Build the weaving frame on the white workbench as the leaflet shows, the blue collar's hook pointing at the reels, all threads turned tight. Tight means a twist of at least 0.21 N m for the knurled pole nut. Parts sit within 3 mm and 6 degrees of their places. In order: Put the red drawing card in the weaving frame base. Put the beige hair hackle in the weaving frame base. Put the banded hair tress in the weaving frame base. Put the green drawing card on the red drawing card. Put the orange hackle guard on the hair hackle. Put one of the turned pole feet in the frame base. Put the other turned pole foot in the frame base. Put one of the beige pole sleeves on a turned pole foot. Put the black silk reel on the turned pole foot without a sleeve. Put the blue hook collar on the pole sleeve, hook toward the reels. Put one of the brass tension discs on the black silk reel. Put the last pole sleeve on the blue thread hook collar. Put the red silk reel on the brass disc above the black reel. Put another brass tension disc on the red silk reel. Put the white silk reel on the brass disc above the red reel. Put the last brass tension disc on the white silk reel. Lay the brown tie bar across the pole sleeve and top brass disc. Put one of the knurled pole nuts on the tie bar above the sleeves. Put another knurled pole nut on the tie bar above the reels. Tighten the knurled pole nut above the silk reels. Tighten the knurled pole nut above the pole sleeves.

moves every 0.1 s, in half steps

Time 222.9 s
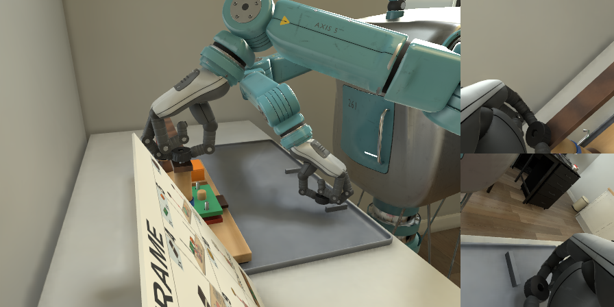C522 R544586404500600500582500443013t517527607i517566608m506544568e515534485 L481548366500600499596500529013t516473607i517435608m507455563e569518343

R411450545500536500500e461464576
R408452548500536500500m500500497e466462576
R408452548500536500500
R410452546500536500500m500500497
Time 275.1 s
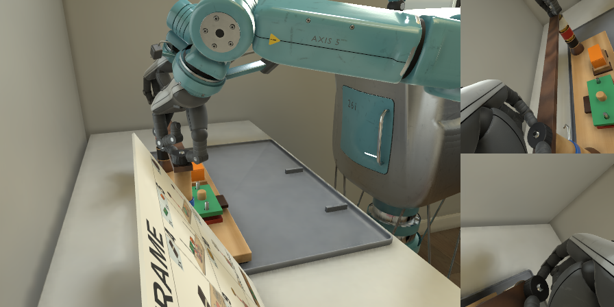C522 R457548448500600500427500568014t516527607i517566608m506545563e511500496 L481548366499600500578500438013t517473607i517434608m506455563e568510344

R500500500500438500500t500498500i501501500 L500500500500438500500t500502500i500498500
R499500501500418500500t499497500i500502500 L501502499500420500500t500503500i500498500
R499500501500408500500t499497500i500502500e488494597 L501500501500408500500t500503500i500498500
R500500500499404499500i500502500 L501500501501404501500
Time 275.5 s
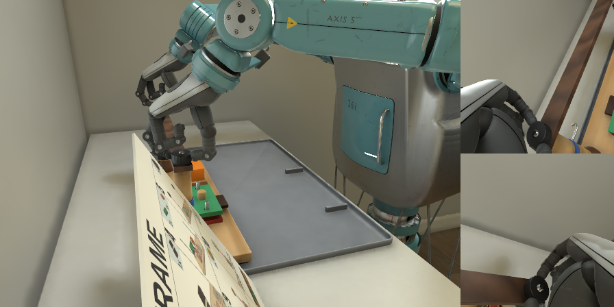C522 R457548448499600500402499521017t516524607i518568608m506544563e508499512 L481548366500600499599499485017t517476607i517431608m506456564e574505341

R500500500499400499500m500500503 L501500501501398501500
R499502501499394499500t501501500m500500506e496524579 L500500500501392501500t500499500i500499500m500500505
R499500501500394500500i499500499m500500508 L499498501499392501500t500499500
R499500501500396500500m500500506 L500498500499394501500m500500506
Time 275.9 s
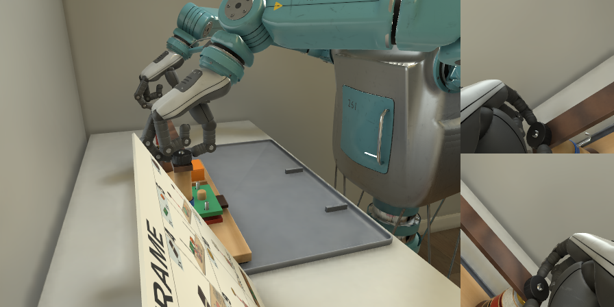C522 R457548448500600501413500450018t516524607i518570608m506543568e507503528 L481548366500600499583500555018t517476607i517430608m506456567e568499347

R497500500500400500500m500500505 L500500500501398501500m500500505
R496502498499402499500m500500503 L500502500501400501500m500500505
R497502500500406500500 L500502503500406500500
R500502500500418500500m500500501 L500500503500418500500e447502572
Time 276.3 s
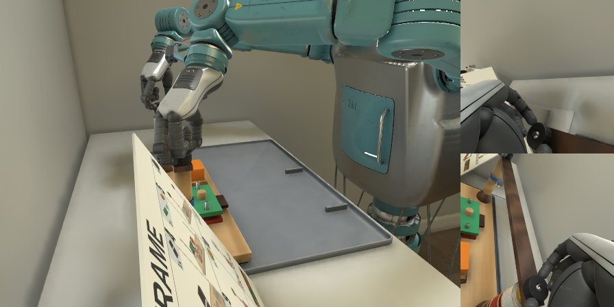C522 R457548448500600500458500409017t516524607i517570608m506543573e506511527 L482548366499600500535501594018t517476607i517430608m506456572e556499360

R501500499499434501500m500500501 L501500501500436500500m500500501
R501500499499462501500 L503500500500464500500
hold
hold
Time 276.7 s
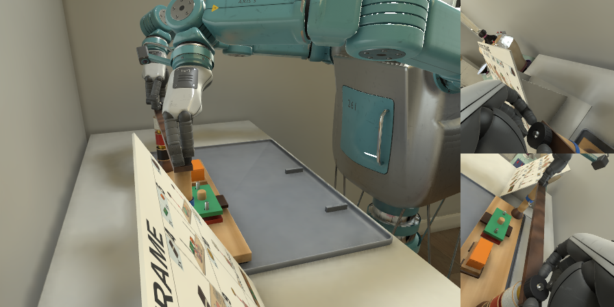C522 R457549448500600499495499400017t516524607i517570608m506543574e505513521 L482548367499600499497500600018t517476607i517430608m506456574e551499368

hold
L497500500500502500500i500501500
R500500500500514500500t501505499i501495500e499490511 L499500499500514500500t500495500i500505500
R500500500500530500500 L500500500500530500500
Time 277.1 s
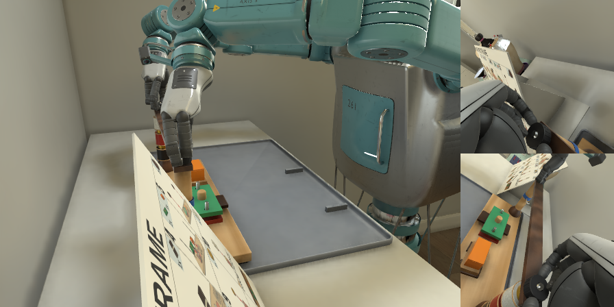C522 R457549448500600500488500401014t517526607i517568608m506543574e505513522 L481548366500600499504501600015t517474607i517433608m506456574e551499367

R501498501501554501500 L501500499499554499500i500505500
R500500500501576499500t500500499i500499499 L499500499499576499500t499501499i500502499
R500500500500590500500t501503498i500496498m500500498 L500500497500590500500t500497498i501505497m500500498
R503500500500596500500t501506497i501493496m500500497e508454515 L501500499501594499500t500494497i501508496m500500497e563502432
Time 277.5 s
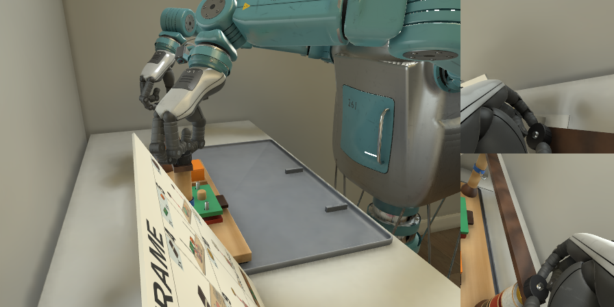C522 R457549448500600501439501421013t516527606i517566607m506543573e506508529 L481548366500600499556501583013t518474606i517434608m506456573e560499356

R503498500497600500500t502508497i501492497m500500497 L500500500501598499500t500492497m500500497
R501498499497606500500t502508498i501491497m500500497 L500500500501606499500t500491497i501509497m500500497
R501498499500608500500m500500497e505464439 L500500500500608500500m500500497e554522449
R501498499500608500500m500500497 L500500500500604500500m500500497
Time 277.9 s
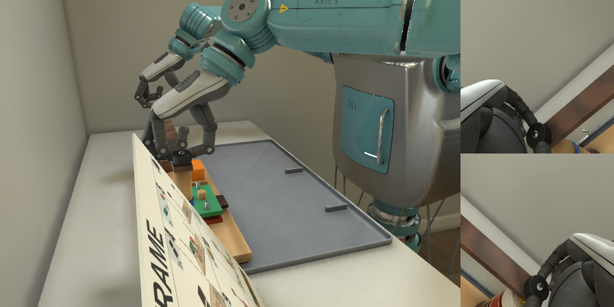C522 R457549448500600500402500482013t516527606i517566608m506543569e507500524 L481548366500600498597500524013t517473607i517434608m507456569e571502344

R500498500500604500500t502508497m500500497 L500500500501600499500i502509496m500500497
R500500500500602500500e509492403 L500500500501600499500
R501500499500598500500m500500497 L499500499500596500500m500500497
R501500499500574500500 L499500501500572500500
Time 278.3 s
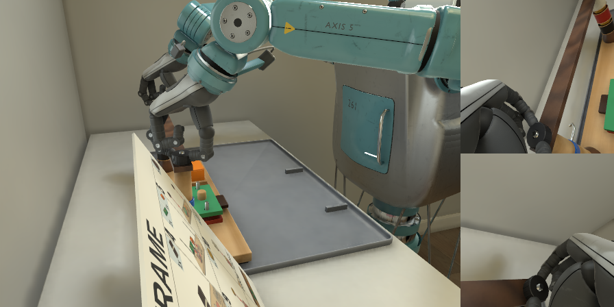C522 R457549448499600500409500542013t514527607i517566608m506543567e509498506 L481548366500600499593500464013t517473607i518434608m507456566e573508342

R501500499501546499500t504508497m500500497 L500500500501544499500
R503500500501528499500 L500500500501526499500m500499498
R500500500500490500500 L500500500500490500500
Rt505508496m500501499
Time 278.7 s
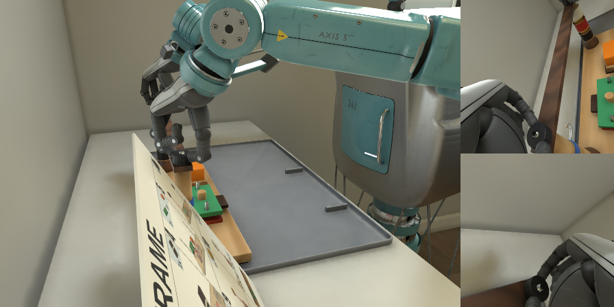C522 R457549448499600500416499555013t516527607i517566608m506543564e510499500 L481548366499600499587500451013t517473607i518434608m507455564e570510343

hold
hold
hold
L500500500500486500500t501495498i501505498
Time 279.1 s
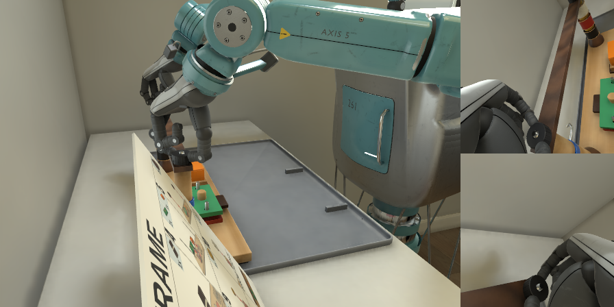C522 R457549448499600500416499554013t516527607i517566608m506544563e510499502 L481548366499600499588500453013t517473607i518434608m507455563e571510342

L500500500503470500500t500499500i500501500
L500500500503444500500t500501500i500499500
L500500500501422499500t500502500i500498500
L501500501500408500500t500503500i500498500e501460507
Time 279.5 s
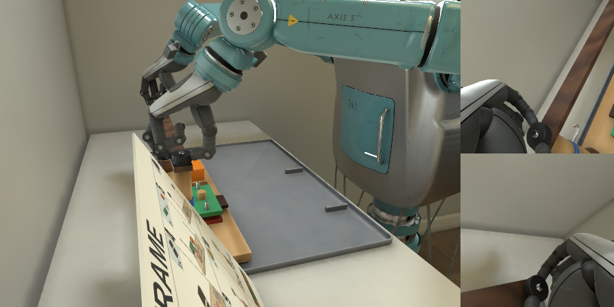C522 R457549448499600500416499554013t516527607i517566608m506544563e510499502 L481548366500600499600500494015t517474607i518432608m507455563e574507341

L501500501500402500500t500503500i500498500
L500500500501400501500
L500502500501398501500i500499500
L500500500500398500500i499499500m500501503e446476554
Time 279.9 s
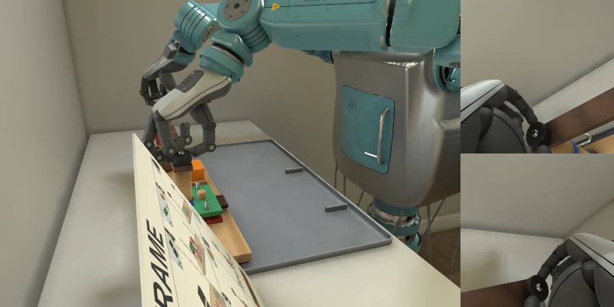C522 R457549448499600500416499554013t516527607i517566608m506544563e510499502 L482548366500600500579500561019t517477607i518431608m507455563e569500346

L499500501500398500500t500499500m500501505
L499500501500398500500m500500506
L501502501500402500500m500500506
L501502501500414500500m500500505
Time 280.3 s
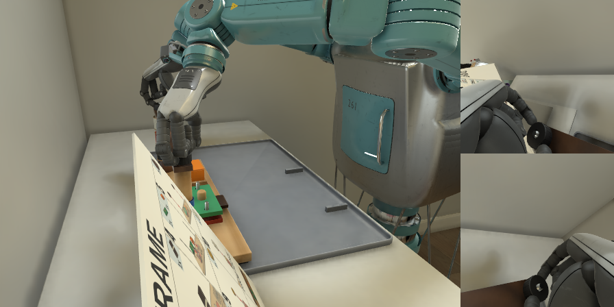C522 R457549448499600500416499554013t516527607i517566608m506544563e510499502 L482548367500600500521500598018t517476607i517430608m507456571e556499360

L500500503500432500500t500500499i500500499m500501504e457506563
L499502501500462500500
Lm500500502
L500502500500498500500
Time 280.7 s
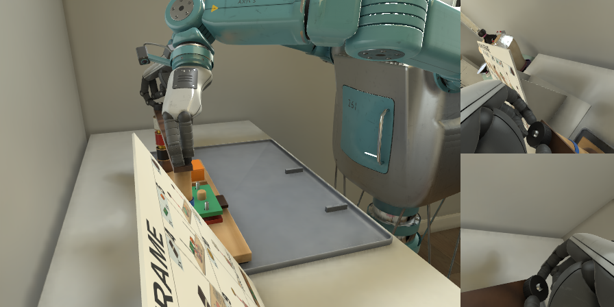C522 R457549448499600500416499554013t516527607i517566608m506544563e510499502 L482548367500600500497500600017t517476606i517430607m507457574e550500368

L500500500
hold
L499500499500508500500t501495500i500504500
L499500499500520500500
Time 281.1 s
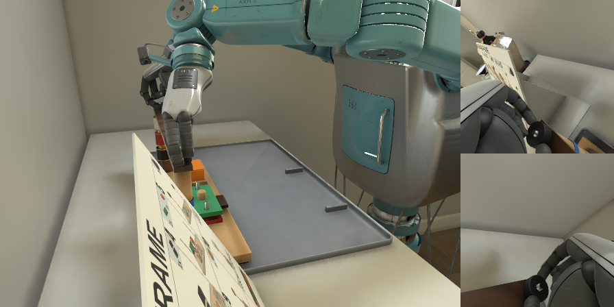C522 R457549448499600500416499554013t516527607i517566608m506544563e510499502 L482548367500600500501500600015t517474606i517432607m507456574e551500368

L499500499500542500500i500505500
L500500500500568500500t500501500i500501500
L501502499500590500500t500498499i501504498m500500498e558490427
L500502497500604500500t499495498i501506497m500500497
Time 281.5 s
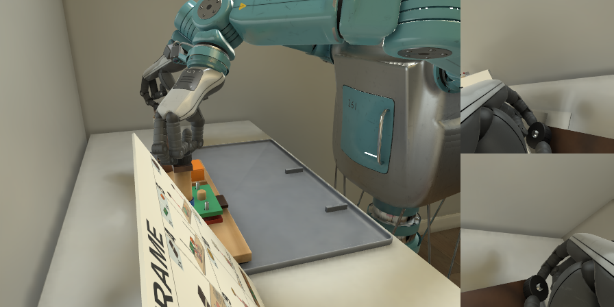C522 R457549448499600500416499554013t516527607i517566608m506544563e510499502 L482548366500600500550501587013t518473606i517433607m507456573e558498357

L500500500501612499500t500497498i501504498
L499500501501616499500t500497499i501504499m500500497e567518434
L499500501500612500500m500500497
L499500501500606500500i501505499m500500497
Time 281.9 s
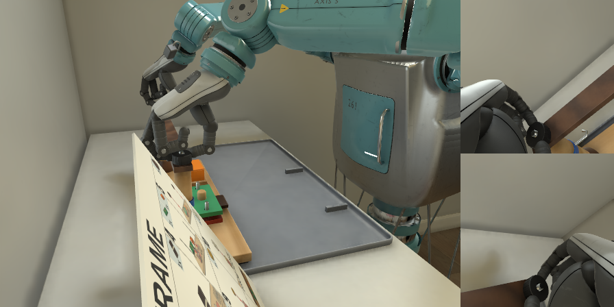C522 R457549448499600500416499554013t516527607i517566608m506544563e510499502 L482548366500600500597500525013t517473606i518433607m507456570e571501344

L497500500500602500500i501504499m500500497
L499500499500600500500t500496499i501505498m500500497
L499500499500598500500t499497499i500504498m500500497
L499500499500588500500t498496498i500505498m500500497
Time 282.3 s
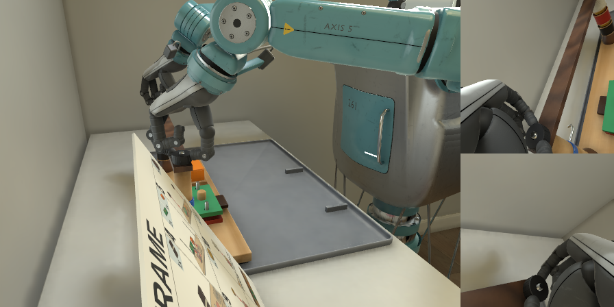C522 R457549448499600500416499553013t516527607i517566608m506544563e510499502 L481548367500600500590500457013t519473606i517434607m507456566e572508342

L499500499501572501500t499495498m500500497
L499500499500546500500
Lm500499498
L500502500t498494498i501506498
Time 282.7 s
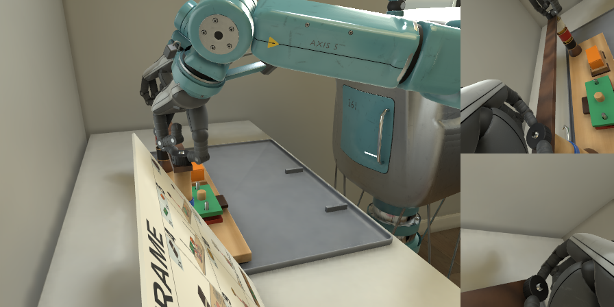C522 R457549448499600500416499553013t516527607i517566608m506544563e510499502 L481548366500600500575501434013t519473606i517434608m507456563e567511345

Lt498493497i502507497
Lt498492497i502508497
L500502500500496500500t499495498i501505498e503492497
L500500500500484500500t500499500i500501500
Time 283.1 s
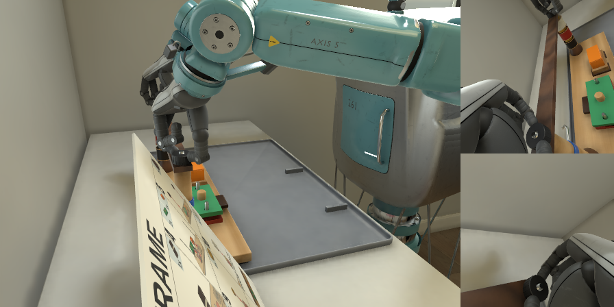C522 R457549448499600500416499553013t516527607i517566608m506544563e510499502 L481548366500600500577500436013t519473606i518434608m507455563e568511345

L500500500500464500500t500501500i499499500
L500500500500438500500t500502500i499498500
L500502500500418500500t500503500i499498500
L500500500500408500500i500498500e523462493
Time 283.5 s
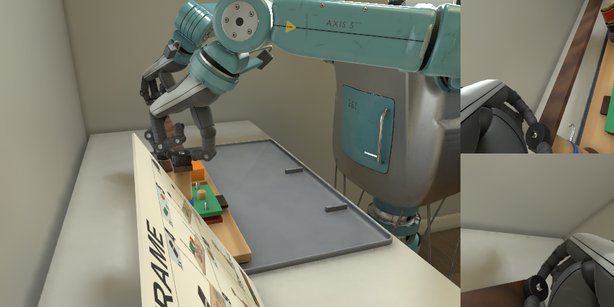C522 R457549448499600500416499553013t516527607i517566608m506544563e510499502 L481548366500600499597500478017t518475606i517432608m507455563e573507342

L500500500501404501500
L500500500501398501500
L500500500500392500500m500501505
L500498500500388500500t499500500e451466550
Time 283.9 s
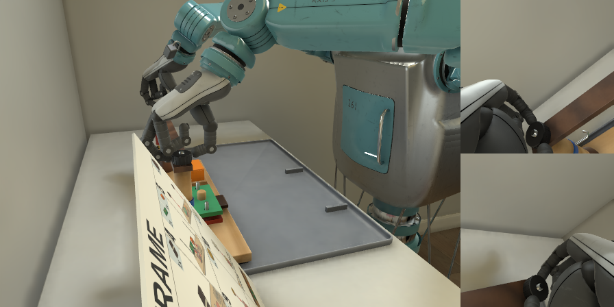C522 R457549448499600500416499553013t516527607i517566608m506544563e510499502 L482548366500600500592500539018t518476607i517431608m507455564e571500345

L500498500500386500500m500500506
Rt503508497 L500500500499382501500m500500505
L499502501500384500500
L500502503500400500500m500501504e436506582
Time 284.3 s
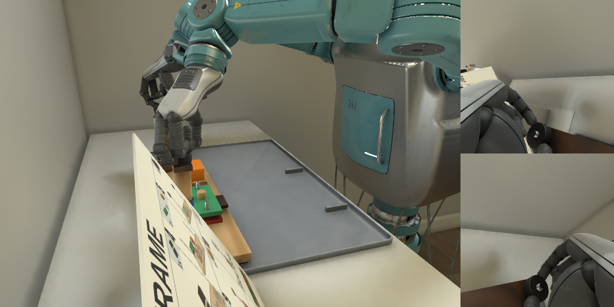C522 R457549448499600500415499553013t516527607i517566608m506544563e510499502 L481548366499600500526500597017t518476607i517431608m507456571e557497359

R500500500 L501500501500422500500
L501502501500454500500m500500502
L500502503500482500500m500500501
Lm500500501
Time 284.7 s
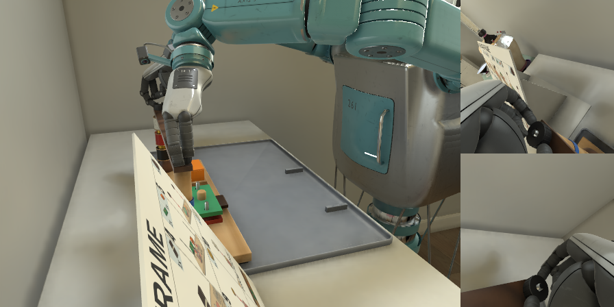C522 R457549448499600500415499553013t516527607i517566608m506544563e510499502 L482548367499600500497500600017t518476607i517431608m507457573e551499369

Lt499500500
hold
L500500500500506500500t500495500i500505500
L500500497500518500500
L500500497500536500500i500501500
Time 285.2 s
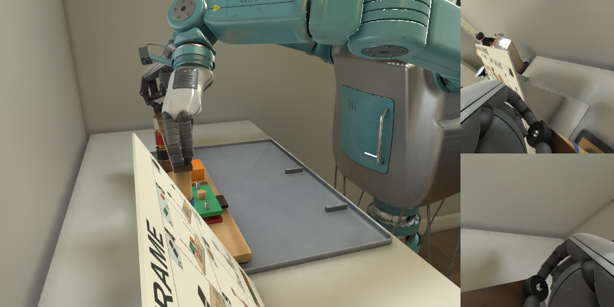C522 R457549448499600500415500553013t516527607i517566608m506544563e510499502 L482548367500600499503501600013t517473607i517433608m507457574e551499367

L500500500501562499500t500501499i501501499e538484450
L500500500501584499500t500498499i501505498m500500499
L499500499500602500500t500495497i502509496m500500497
L499500499500612500500t500494498
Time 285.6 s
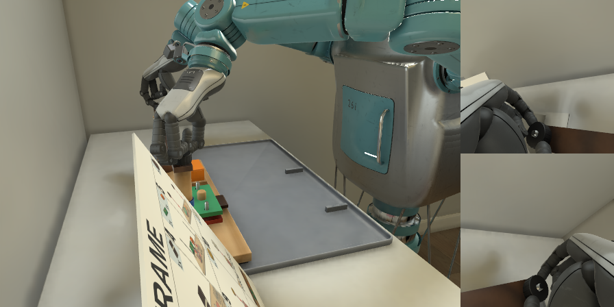C522 R457549448499600500415500553013t516527607i517566608m506544563e510499502 L481548366500600500555500584012t518473606i518434608m507457573e561497355

L500500500500614500500t500494498m500500497e569518430
L500500500500604500500t499493498i501508497m500500497
L500498500500574500500m500500497
L499500501501548501500m500500497
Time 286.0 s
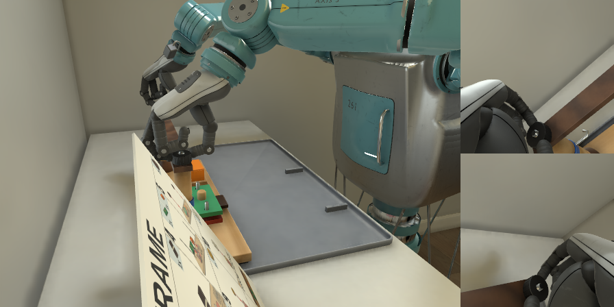C522 R457549448499600500415500553013t516527607i517566608m506544563e510499502 L481548366500600499596500529012t520473607i517434608m507457569e572501344

L499500501501536501500t497493497m500500497
L501500499500532500500
R500500500500500500500 L500500500500498500500m500500497
hold
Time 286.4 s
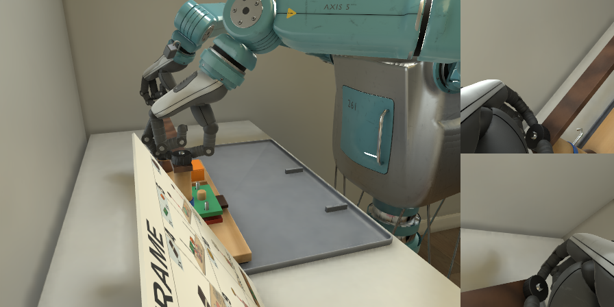C522 R457549448499600500415500553013t516527607i517566608m506544563e510499502 L481548367499600500599501513012t519473607i517434608m507457566e573503342

hold
Lm500499498
hold
Rt503507497i501493497 L502500496500498500500t499494498i501507497
R501500499500494500500t501503499i500497499 L502500493500492500500t500497499i501503499m500500501
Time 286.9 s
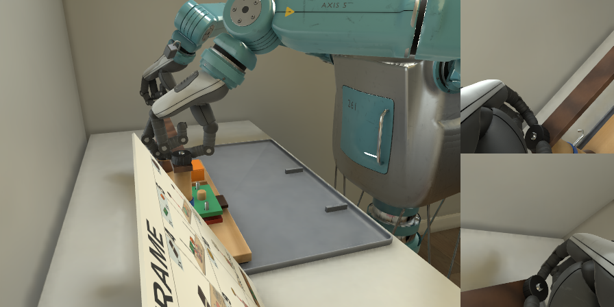C522 R457549448499600500415500553013t517527607i517566608m506544563e510499502 L481548367499600500599501517013t518473607i517434608m507456563e573503342

R501500499501484499500t500499500i500501500 L503500492500482497500t500501500i500499500m500501501
R501500499500458497500 L503502492500456497500
R500500497499432499500t499498500i500502500 L503502492500430497500t499503500i499498500
R500500500500418500500t499497500i500502500e492498580 L503500497500434500500t499503500i499498500e472480528
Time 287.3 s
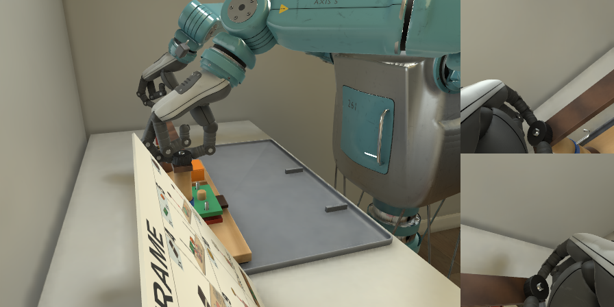C522 R457549448500600500404500527016t517526607i517568608m506544563e508499510 L482548366501600500590499544015t518474607i517432608m507457564e570501345

R500500500500418500500 L500500500499452501500t499503500i499497500
R500500500500422500500 L501502499499456501500i500498500m500500502
R500500500497422500500i500501500m500499504 L503502500500450500500m500500506
R499500501499422499500e500520554 L501500501500462500500t500499500m500500506
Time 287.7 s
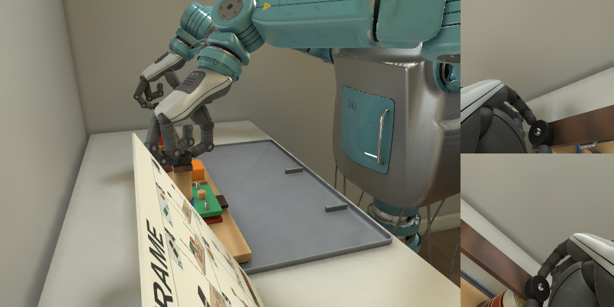C522 R457549448500600500404500471019t516523607i517569608m506544564e507501524 L482548365500600500568500573019t517477607i517430608m507457566e565499350

R499500501500422500500t501500500m500499505 L500500503499482499500m500500506
R499500499500428500500m500500505 Lm500500505
R497500500499436501500m500500506
R499500501499458501500
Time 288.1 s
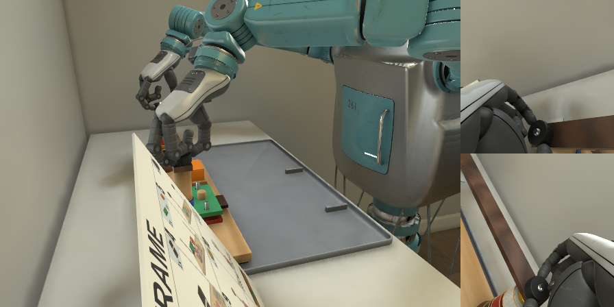C522 R457549448500600500431500428018t517523607i517570608m506543571e507506530 L482548366500600500562500578018t517476607i517430608m507457573e563498352

R500500500500482500500m500500503 Li500500499
R500500500
Rm500500501
R500500500500500500500
Lt500496499i500504500
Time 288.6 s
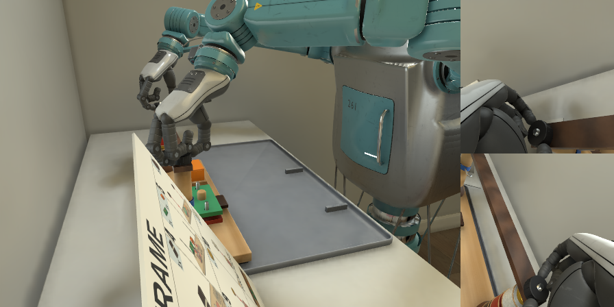C522 R457549448500600500437500422018t517523607i517570608m506543574e507507530 L482548366500600500562500578017t517476607i517430607m507457574e563498352

L499500501501502501500t500495500
L499500501501504501500i500505501
L499500501501506501500t499502500i500502500
L500500500500506500500t500498498i501503498
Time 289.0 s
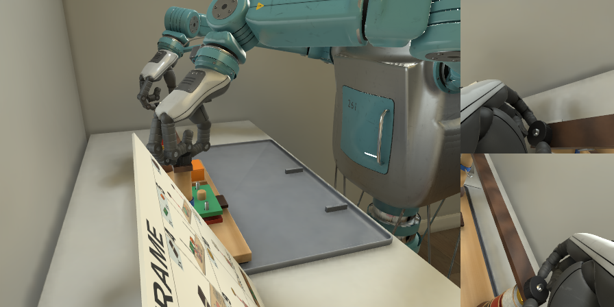C522 R457548448500600499437500422018t517523607i517570608m506543574e507507530 L482548366499600500564500576013t517474607i517433608m507457574e564499351

L500500500500506500500t501493497i502508496m500500497
L499500501500508500500t501487495i502511494
L499498501500512500500i502511495m500500497
L499500501500516500500t501487495i502512495m500500497
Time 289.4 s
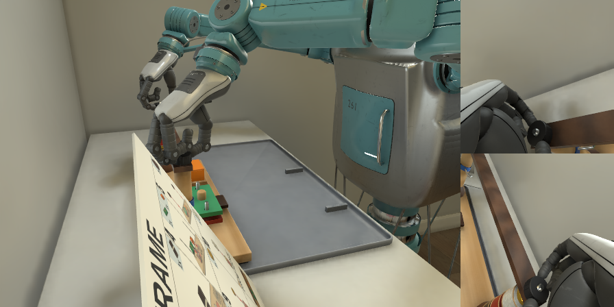C522 R457548448500600499437500422018t517523607i517570608m506543574e507507530 L482549366500600500569500573012t518473606i517434607m507457571e565499350

L499500501500518500500m500500497
L499500501500522500500m500500497e515494489
L499500501500528500500m500500497
L499500501500530500500
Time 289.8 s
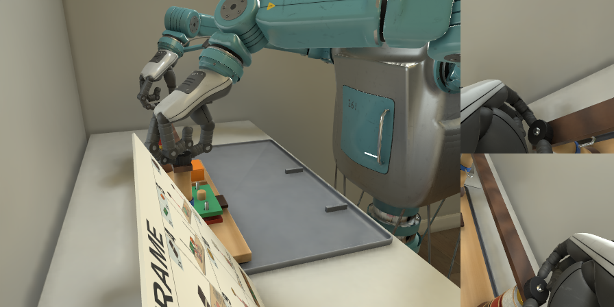C522 R457548448500600499437500422018t517523607i517570608m506543574e507507530 L482548366500600500579500562012t519472606i517434608m507457567e568499348

L497500503500524500500m500500497
L497500503500516500500
L497500503500512500500
L497500503500512500500t498488495i502513494m500499498
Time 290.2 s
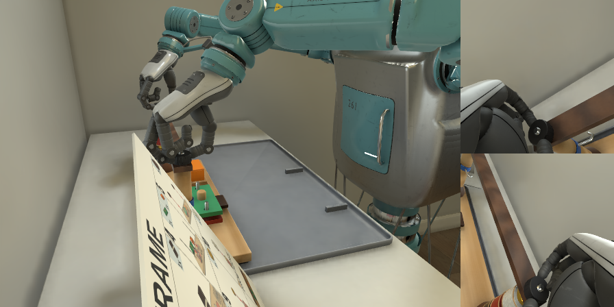C522 R457548448500600499437500422018t517523607i517570608m506543574e507507530 L482548365499600500586500552012t520472606i517434608m507457565e570500346

L497500503500514500500
L498500504500514500500
L498500504500512500500
L497500503500512500500
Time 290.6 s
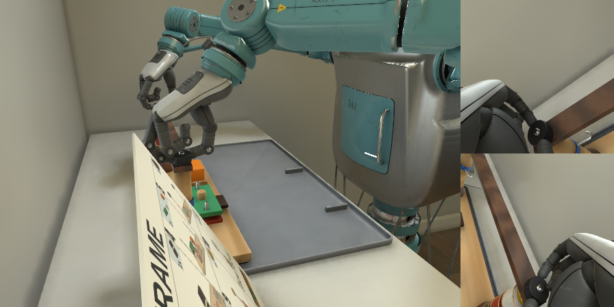C522 R457548448500600499437500422018t517523607i517570608m506543574e507507530 L482548366499600500590501544012t520472607i517434608m507456563e571500345

L499500501500512500500
L499500501500512500500
L499500501500512500500
L499500501500512500500
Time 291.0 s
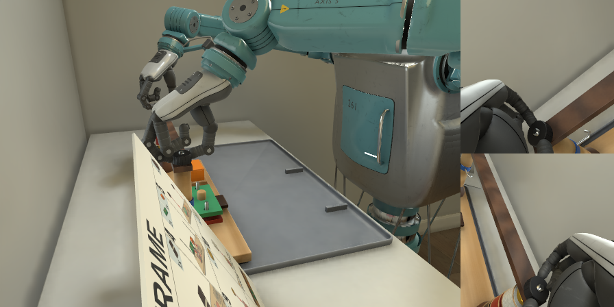C522 R457548448500600499437500422018t517523607i517570608m506543574e507507530 L482548366499600500593501537012t520472607i517434608m507456563e572501344

L499500501500512500500
L499500501500512500500
L500500500500512500500
L500500500500512500500
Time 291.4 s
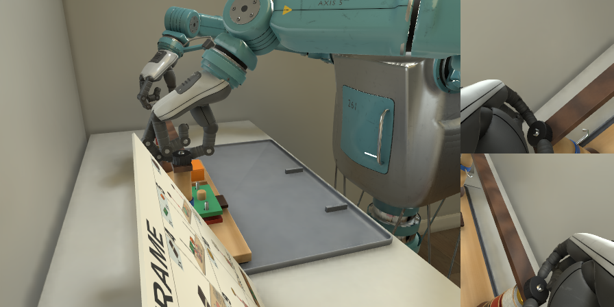C522 R457548448500600499437500422018t517523607i517570608m506543574e507507530 L482548366499600500595501530012t520472607i517434608m507456563e572502343

L499500501500512500500
L499500501500516500500t496488495m500499500
L499500501500522500500
L500500500500526500500
